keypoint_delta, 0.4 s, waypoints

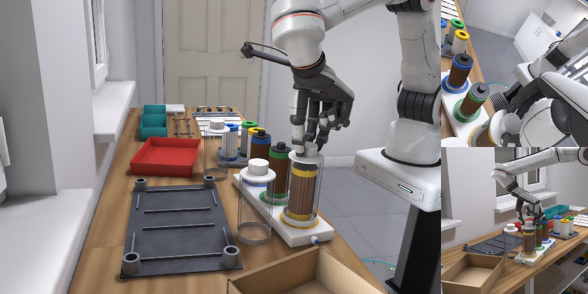R 203 260 772, 1 100 0, 65 -1 76, 37, tips 22 36 177, 33 94 178, 9 94 178, -14 57 94, -30 56 84. Base. Camera 484, 1 33 94, 100 -3 0

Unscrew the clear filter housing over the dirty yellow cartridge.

R500500500532500505468500496t504549481i497474492m499476490r500500493l501501495 B501499500
